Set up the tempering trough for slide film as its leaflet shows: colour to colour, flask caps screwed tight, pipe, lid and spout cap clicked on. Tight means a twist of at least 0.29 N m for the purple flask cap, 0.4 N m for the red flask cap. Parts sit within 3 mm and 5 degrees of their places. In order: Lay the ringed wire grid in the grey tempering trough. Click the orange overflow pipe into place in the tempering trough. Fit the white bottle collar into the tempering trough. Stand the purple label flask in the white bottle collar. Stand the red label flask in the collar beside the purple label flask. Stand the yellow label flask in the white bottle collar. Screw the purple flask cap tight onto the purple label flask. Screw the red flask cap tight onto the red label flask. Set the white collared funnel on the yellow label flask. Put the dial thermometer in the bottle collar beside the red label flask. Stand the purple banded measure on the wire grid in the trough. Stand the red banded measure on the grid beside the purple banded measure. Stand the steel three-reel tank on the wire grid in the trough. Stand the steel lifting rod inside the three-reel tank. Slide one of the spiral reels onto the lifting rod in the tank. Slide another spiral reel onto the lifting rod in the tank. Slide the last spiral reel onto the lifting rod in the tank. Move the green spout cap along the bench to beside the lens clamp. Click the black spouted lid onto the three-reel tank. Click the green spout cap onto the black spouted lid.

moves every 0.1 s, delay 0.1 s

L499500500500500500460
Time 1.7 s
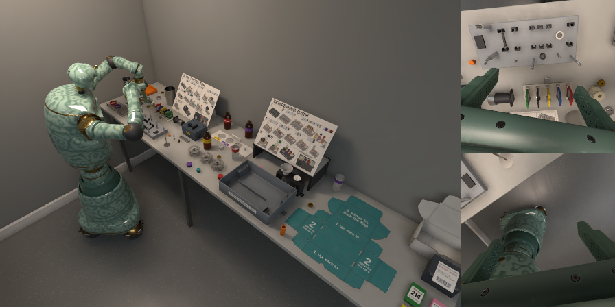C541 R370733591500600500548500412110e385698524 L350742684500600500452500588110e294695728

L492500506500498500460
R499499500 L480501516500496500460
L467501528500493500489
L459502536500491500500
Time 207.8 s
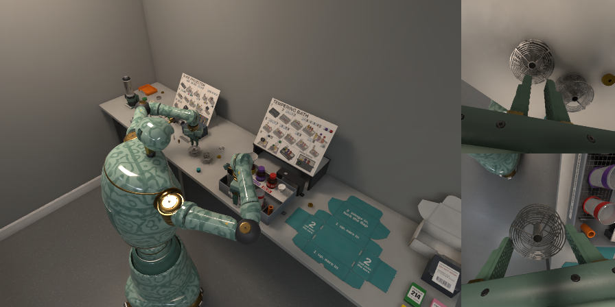C541 R515744460499600500549501587076e519706390 L446778600500600500598499479020e374713602

hold
hold
L500499499
hold
hold
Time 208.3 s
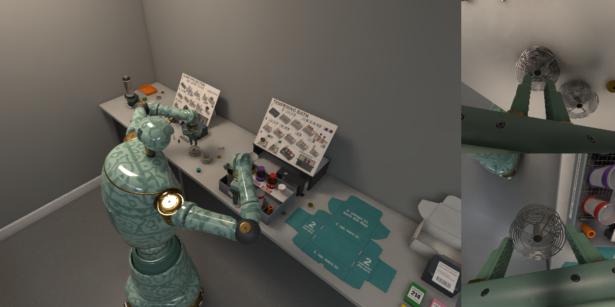C541 R515744460499600500549501587076e519706390 L444779601500600500598501480020e373713602

L500499499
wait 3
L500499500500500500540
L500499500500500500540
L500500500500500500540
L499500499500500500540
L499500499500500500540
L499499500500500500540
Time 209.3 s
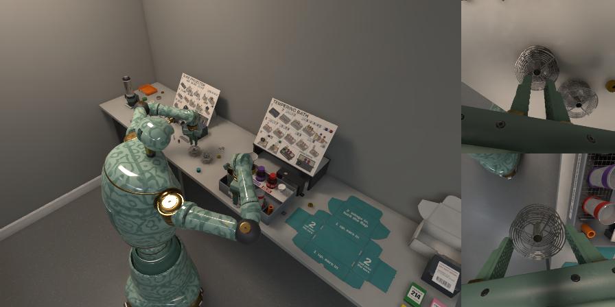C541 R515744460499600500549501587076e519706390 L445779601499600500598501480029e374713602

L500499500500500500539
hold
hold
hold
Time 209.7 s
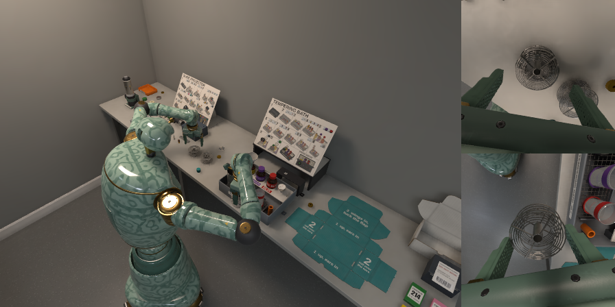C541 R515744460499600500549501587076e519706390 L445779601499600500598501480097e374713602

L499504500500500499500
L498513501
L498519501
L499521501
L499518500
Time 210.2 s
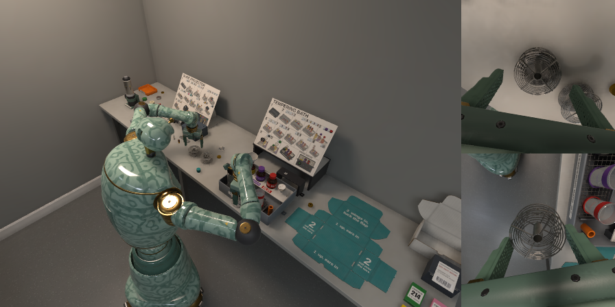C541 R515744460499600500549501587076e519706390 L444783602500600500598500480097e373715602

L499514500
L499509500
hold
L500500499
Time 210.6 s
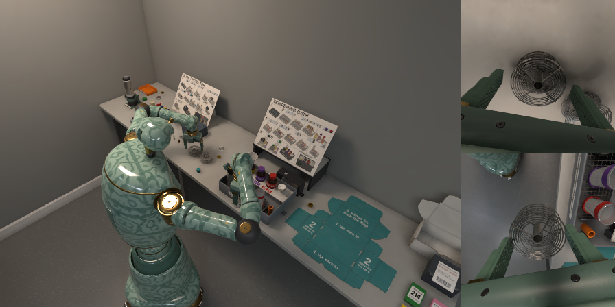C541 R515744460499600500549501587076e519706390 L444790602500600500598500480097e374717602

hold
hold
L500499500500500500474
hold
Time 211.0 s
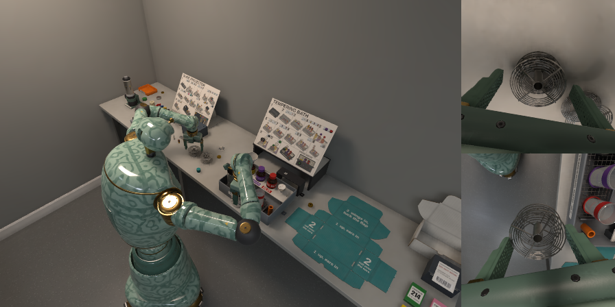C541 R515744460499600500549501587076e519706390 L444790602500600500598500480097e374717602

hold
hold
L500492500
L500478499500500500491
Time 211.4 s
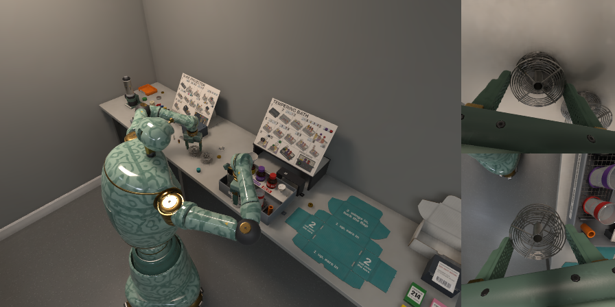C541 R515744460499600500549501587076e519706390 L444790602500600500598500480078e374717602

L503463495
L509454487e505483500
L519456476e516481502
L527465465e529481502
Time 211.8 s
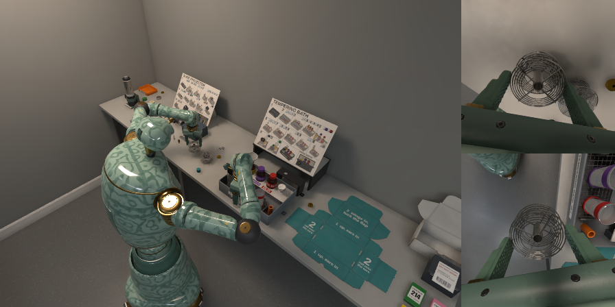C541 R515744460499600499549501587076e519706390 L446777600500600500598500480077e374713602

L532475459e537484501
L534477456e542481498
L533480455499501499500e543481495
L534480456
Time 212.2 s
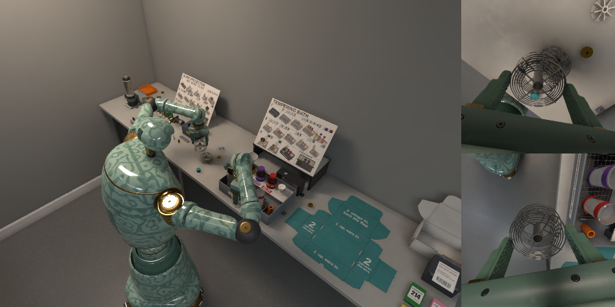C541 R515744460499600499549501587076e519706390 L458765584500600501598500480077e389705602

L535480456
L534480456500500500500
L533479456
L533480455
